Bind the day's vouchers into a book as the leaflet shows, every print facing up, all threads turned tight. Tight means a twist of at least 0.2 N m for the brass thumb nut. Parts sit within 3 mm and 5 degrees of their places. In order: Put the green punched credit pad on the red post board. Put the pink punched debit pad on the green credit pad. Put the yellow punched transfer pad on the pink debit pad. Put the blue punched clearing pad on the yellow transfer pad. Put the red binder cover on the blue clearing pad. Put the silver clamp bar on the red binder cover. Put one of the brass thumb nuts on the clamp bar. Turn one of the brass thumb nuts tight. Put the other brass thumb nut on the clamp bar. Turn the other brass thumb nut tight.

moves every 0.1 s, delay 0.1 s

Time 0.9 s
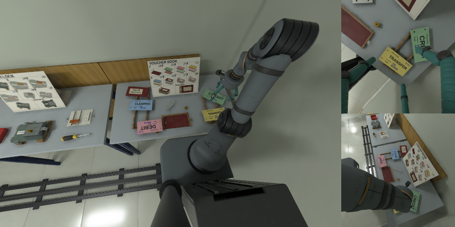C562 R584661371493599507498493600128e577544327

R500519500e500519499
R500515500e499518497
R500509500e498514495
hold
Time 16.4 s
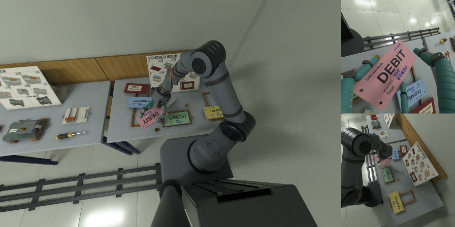C562 R467665332452580463438439450116e531562333

R521499505499472500500
R521498505500472500500
R521498505500472500500
R521499505500472499500
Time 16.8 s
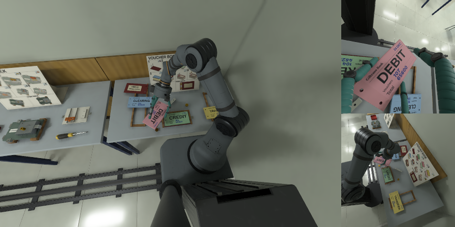C562 R476665334472579446465439429116e526566342

R521499505500472499500
R521499506500471500500
R521499506500471500500
R521499506500472499500
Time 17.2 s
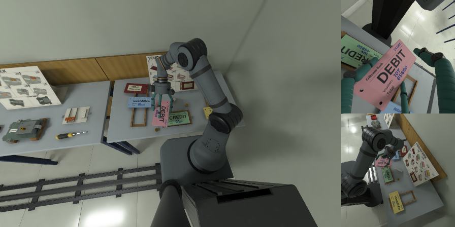C562 R486664337497580440498440420116e519569347

R521500506500472499500
R522501507500472499500
R522501507500472499500
R521500507500471499500
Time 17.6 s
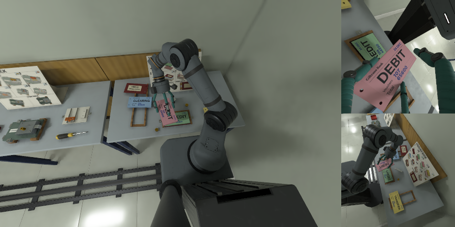C562 R495664340522580444530440426116e512570348

R521501507500471500500
R521502507500472500500
R521502508500472499500
R520502509500472499500
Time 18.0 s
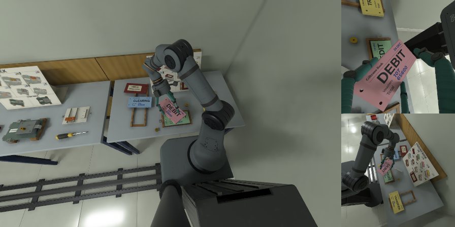C562 R504665344543580459559440445116e508569345

R519503509500472500500
R520504508500472500500e501495483
R520505508500473500500e505495482
R519508508500473500500
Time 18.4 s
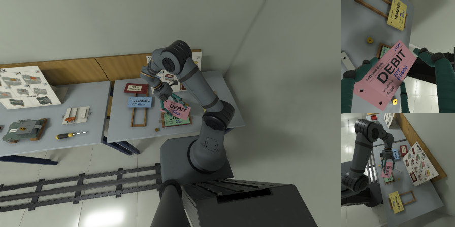C562 R513667347557580481576440475116e506566338

R518511509500474500500
R514512507500478500500
R510511505500485500500
R505507502500492500500
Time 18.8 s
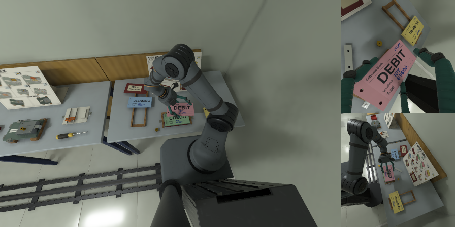C562 R521672351560580504580440506116e508565331

hold
R500499500
hold
hold
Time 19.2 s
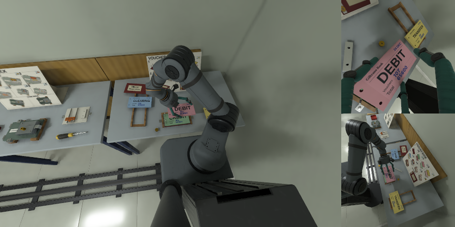C562 R522674352559580509579440512116e508566330

hold
hold
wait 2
R492501493
R485502485
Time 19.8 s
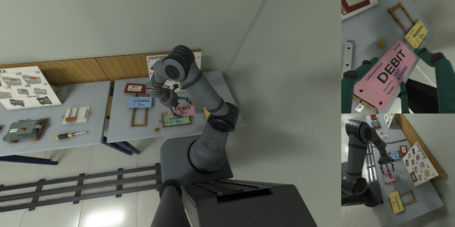C562 R522673352559580508579440511116e508566330

R482503483500500499500
R485504485
R491505491
R497506497
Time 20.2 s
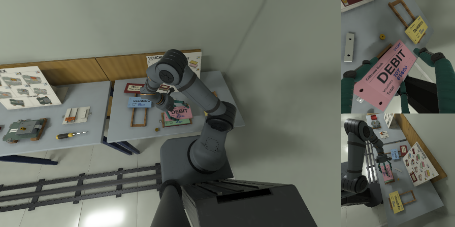C562 R516675345560579509578439511116e502567327

R500506500
R500506501
R500506500
R500506500
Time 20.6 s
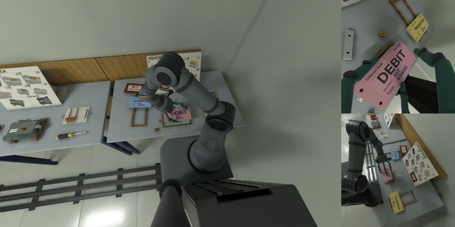C562 R515678344560579508579439512116e500569327

hold
hold
hold
hold
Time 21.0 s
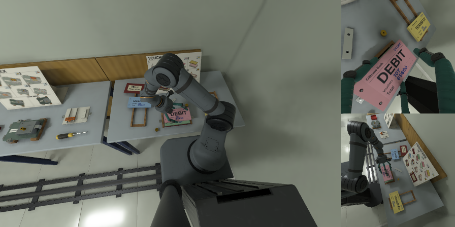C562 R515679344560580508579439512116e499570327

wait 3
R500500499
R500502499
R500503499
R500504500
R500505500
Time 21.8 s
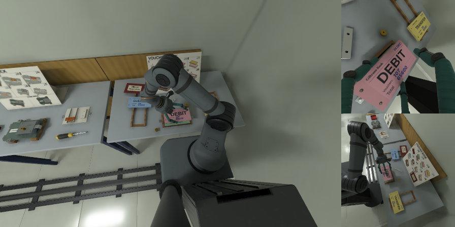C562 R515680344560580508579439511116e499571327

hold
hold
hold
hold
hold
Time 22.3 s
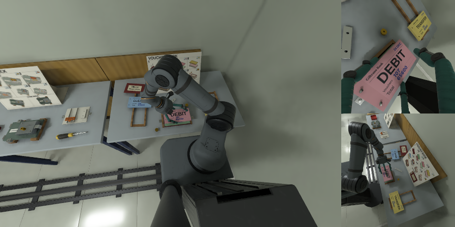C562 R515682344560580508579439511116e498572327

hold
R500513500
R500524500500500499500
R500523501
R500517501e498514499
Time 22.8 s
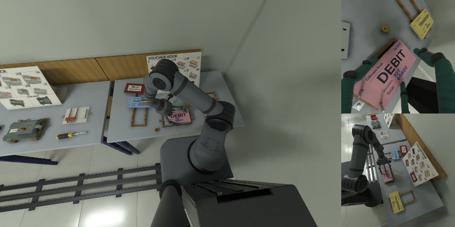C562 R515688344561579508578438511116e496577329

R500509500
hold
hold
hold
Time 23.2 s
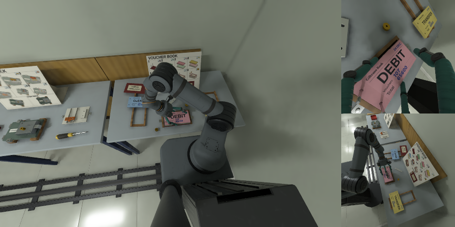C562 R515691344561579509578438511116e495580329

hold
R500500500500499500512
hold
hold
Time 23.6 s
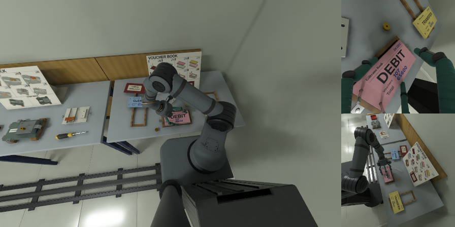C562 R515691344561579509578438512121e494580329

hold
hold
hold
R500484500
R501468500500500501500
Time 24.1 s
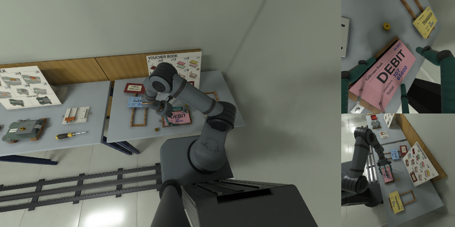C562 R515691344561579509578438512128e495580329

R509464501500500506500
R519468503500500512500
R528480506501499518500
R534493507502498522500
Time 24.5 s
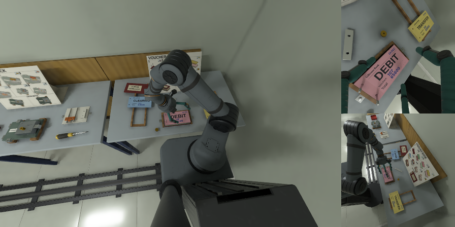C562 R519677345552585509584447512128e509564326

R536499507504498523500
R537499507505498522500
R543499508506498519500
R550500509507498515500
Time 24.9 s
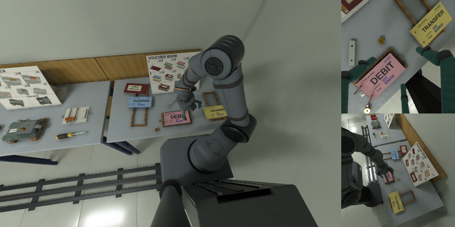C562 R534675349521597516596477514128e540552319

R556501509506499507500
R559502510503500497500
R558503512500501488500e518509502
R556504512497502482500
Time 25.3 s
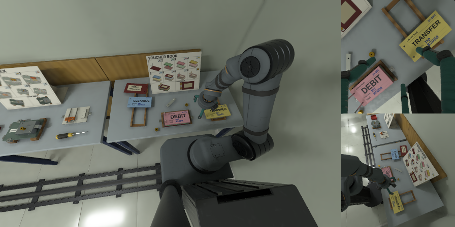C562 R558675354509597523598487515128e562551314

R550504509496503479500
R544504508496503478500
R541504508496503478500
R537503508496503479500
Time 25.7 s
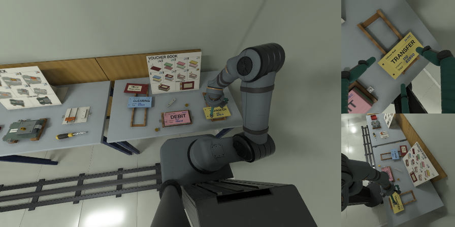C562 R581678358536592517591462513128e563557321

R530502506497502483500
R521501505498501488500
R510500503500500493500
hold
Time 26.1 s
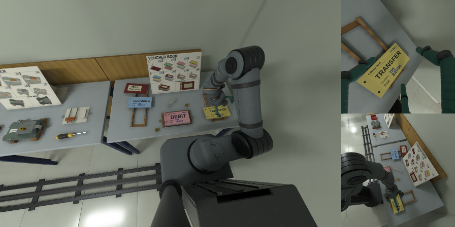C562 R595680360557582511581442513128e560565331

R500499500500500498500
hold
hold
R498511501
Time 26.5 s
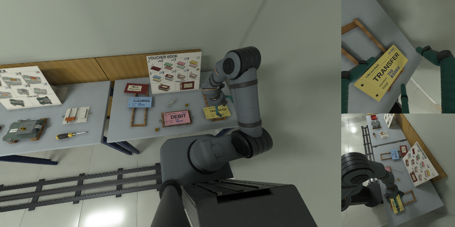C562 R596679360559580511579440513128e559566332

R497520500
R498522500499500501500e498519505
R499520500
R500517500
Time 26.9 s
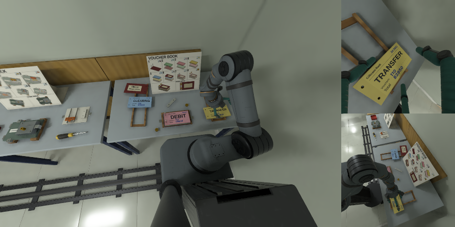C562 R595686360559580510579440513128e558572334

R500515500
R499509501
hold
hold
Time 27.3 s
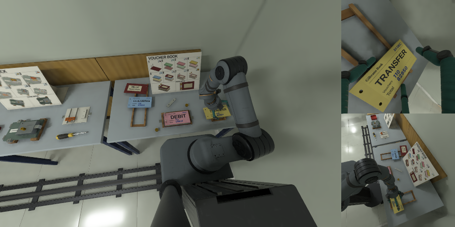C562 R595693360559580510579440514128e557577337

hold
R500500500500500500478
R499500500
R498500499
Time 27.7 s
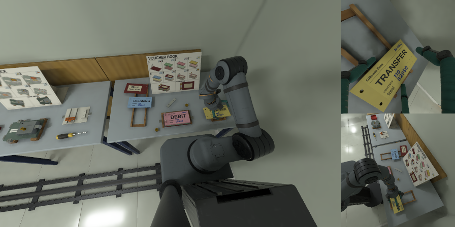C562 R595693361559580510579440514126e557577337

R498500499
R498500500
R498500500
R498499500
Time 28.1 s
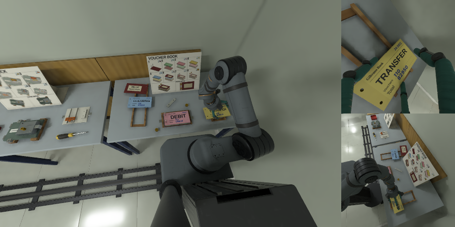C562 R594693360559580510579440514117e557577337

R499495500
R500483500
R498470500
R487464498
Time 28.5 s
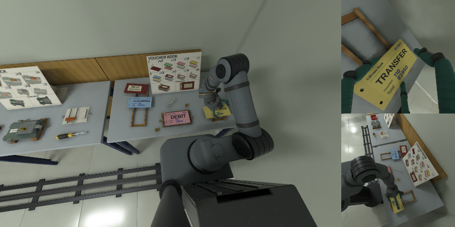C562 R593688360559580511579441514116e557574335

R473465497
R461475497500501498500e475483489
R453485496
R450490495499501499500
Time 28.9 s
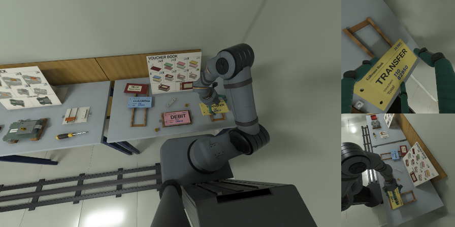C562 R580675359559580511579440513116e551562330

R449491496
R449493496500501500500
R448495495500501500500e468502498
R448498495e469507497
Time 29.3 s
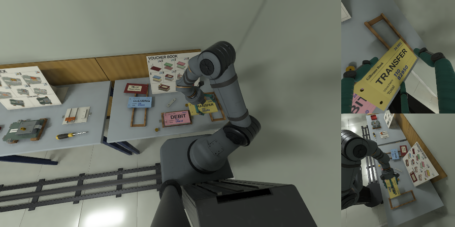C562 R558671356559580510579440512116e537561328

R448501496
R449504496500501500500
R450507496
R457507496
